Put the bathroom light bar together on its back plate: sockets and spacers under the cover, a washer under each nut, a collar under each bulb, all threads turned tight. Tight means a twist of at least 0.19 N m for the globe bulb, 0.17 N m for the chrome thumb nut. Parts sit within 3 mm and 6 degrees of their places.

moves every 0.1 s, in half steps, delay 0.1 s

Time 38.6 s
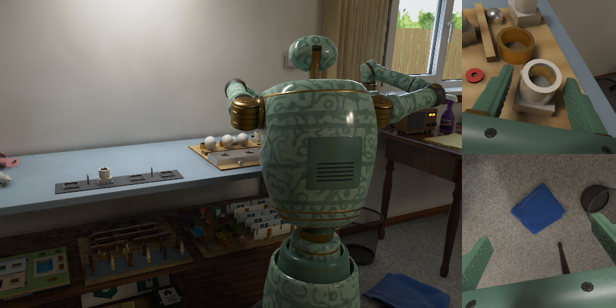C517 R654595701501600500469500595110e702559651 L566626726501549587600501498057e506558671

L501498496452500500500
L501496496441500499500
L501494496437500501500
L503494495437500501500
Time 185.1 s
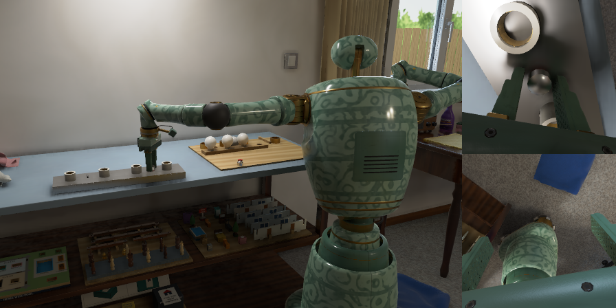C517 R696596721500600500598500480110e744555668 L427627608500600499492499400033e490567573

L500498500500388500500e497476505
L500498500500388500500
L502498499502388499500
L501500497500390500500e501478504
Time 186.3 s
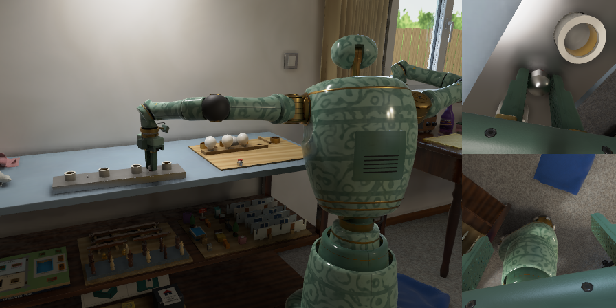C517 R696596721500600500598500480110e744554668 L427627608500600498561499421024e490561574

L500498500500620500500
L500498500500620500500
L500500500502618499500e503528497
L500500500502620499500
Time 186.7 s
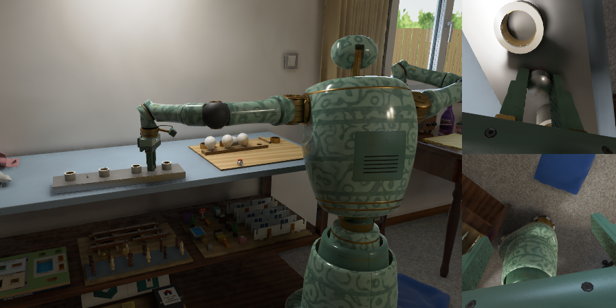C517 R696596721500600500598500480110e744554668 L427627608500600498488498401024e490567573

L500500500502620499500e502530499
L500500500502620499500
L500500500502618499500e501528502
L500500500502620499500
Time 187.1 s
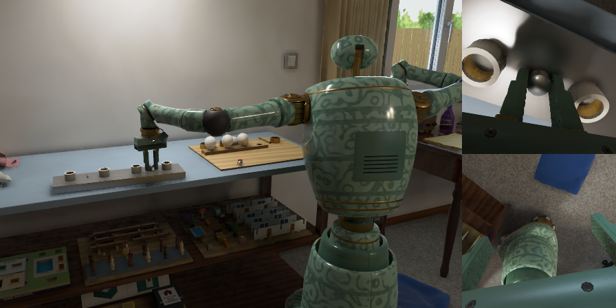C517 R696596721500600500598500480110e744554668 L427627608500600498410499457024e490573573

L500500500502618499500e501528504
L500500500500620500500
L500500500500620500500e498524507
L500500500500618500500
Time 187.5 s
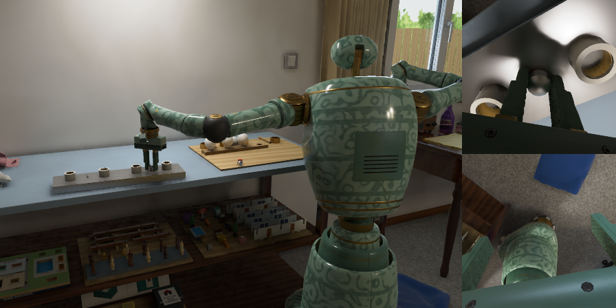C517 R696596721500600500598500480110e744554668 L427627608500600499409500542024e490578573

L502500499500620500500e500526508
L502500499500618500500
L502500499500618500500e499528511
L502500499500620500500
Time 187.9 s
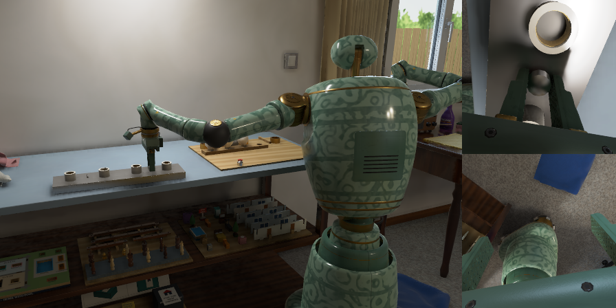C517 R696596721500600500598500480110e744554668 L427627608500600499464501593024e491583575

L500498500500464500500
hold
L500498500500456500500
hold
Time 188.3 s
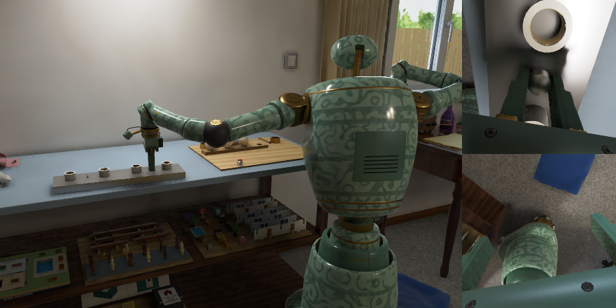C517 R696596721500600500598500480110e744555668 L427627608500600498470501595023e491583575

hold
L500498500500518500500
L500498500500534500500e503514503
L500498500500540500500
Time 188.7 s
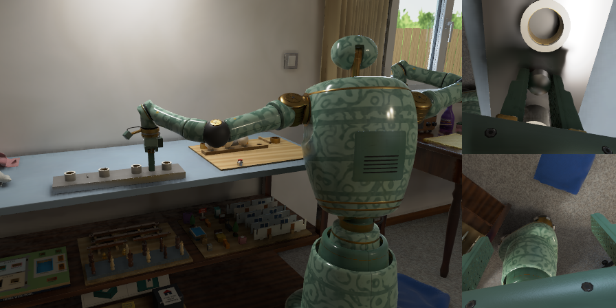C517 R696596721500600500598500480110e744555668 L427627608500600498478501598023e491583575

L500498500500540500500
L500498500500542500500
L500498500500540500500
L500498500500530500500
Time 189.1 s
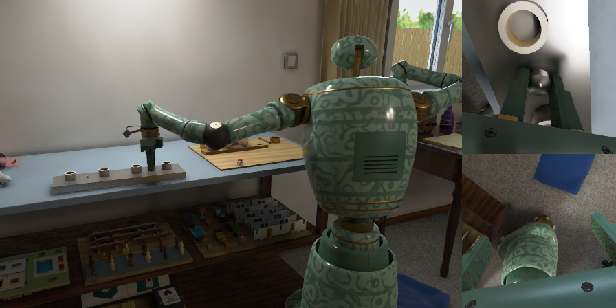C517 R696596721500600500598500480110e744555669 L427627608500600498504502600023e491585575

L500498500500520500500
L500498500500494500500
hold
hold
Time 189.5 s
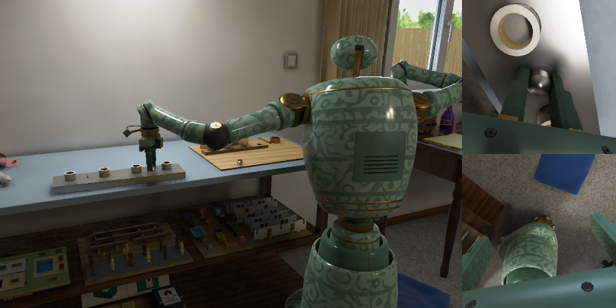C517 R696596721500600500598500480110e744555669 L427627608500600498514502599023e490585576

hold
hold
L502498499500498500513
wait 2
L499500498
